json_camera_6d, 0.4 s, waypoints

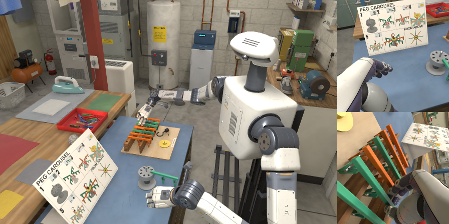R -186 77 1697, -46 70 54, -24 49 -84, 5, tips 15 36 124, 23 57 125, 6 56 125, -10 40 61, -21 39 55. L -13 341 975, 8 50 87, 99 8 -14, 96, tips 15 12 123, 21 -106 124, 4 -106 125, -13 -107 122, -28 -104 102. Base. Camera 1016, 1 -86 -51
{"right": {"position": [-0.186, 0.077, 1.697], "rotation": [0.855, 0.514, 0.062, -0.236, 0.494, -0.837], "gripper": 0.005, "thumb": [0.015, 0.036, 0.124], "index": [0.023, 0.057, 0.125], "middle": [0.006, 0.056, 0.125], "ring": [-0.010, 0.040, 0.061], "little": [-0.021, 0.039, 0.055]}, "left": {"position": [-0.013, 0.341, 0.975], "rotation": [0.137, -0.865, 0.483, 0.987, 0.081, -0.135], "gripper": 0.096, "thumb": [0.015, 0.012, 0.123], "index": [0.021, -0.106, 0.124], "middle": [0.004, -0.106, 0.125], "ring": [-0.013, -0.107, 0.122], "little": [-0.028, -0.104, 0.102]}, "base": [0.000, 0.000, 0.000]}

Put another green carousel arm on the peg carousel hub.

{"right": {"position": [-0.180, 0.028, 1.639], "rotation": [0.883, 0.455, 0.117, -0.152, 0.512, -0.845], "gripper": 0.000, "thumb": [0.017, 0.049, 0.120], "index": [0.023, 0.052, 0.123], "middle": [0.005, 0.050, 0.122], "ring": [-0.010, 0.041, 0.058], "little": [-0.021, 0.040, 0.052]}, "left": {"position": [-0.013, 0.341, 0.975], "rotation": [0.137, -0.865, 0.483, 0.987, 0.082, -0.135], "gripper": 0.096, "thumb": [0.015, 0.012, 0.123], "index": [0.021, -0.106, 0.124], "middle": [0.004, -0.106, 0.125], "ring": [-0.013, -0.107, 0.122], "little": [-0.028, -0.104, 0.102]}, "base": [0.000, 0.000, 0.000]}
